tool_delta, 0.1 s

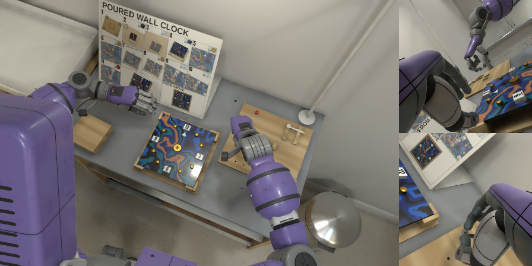R 121 963 389, -1 100 6, -13 -6 99, 2, tips 18 34 106, 19 57 108, 7 44 63, -11 42 56. L -167 943 469, 63 77 -11, -75 64 13, 30, tips 15 -24 124, 21 -70 126, 4 -69 126, -12 -70 122. Base. Camera 1033, 0 92 38, 100 0 0

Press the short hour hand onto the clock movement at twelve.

R555500500500502473498t500505497i501495497m500500500r500500500 L500500500t500501500i500500499m500501500r500501500 B500500500
